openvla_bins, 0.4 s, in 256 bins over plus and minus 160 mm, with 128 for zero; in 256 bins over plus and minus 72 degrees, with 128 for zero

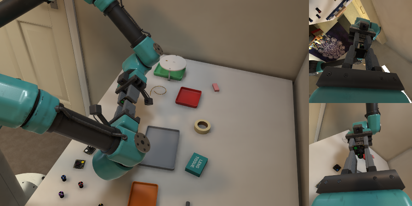R -86 18 845, 10 -67 74, 69 -49 -54, 24. L -84 -8 878, -10 67 -74, 72 -47 -52, 31. Camera 765, 3 -74 -67

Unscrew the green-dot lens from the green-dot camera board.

128 128 129 136 73 187 64 130 129 128 120 182 68 0
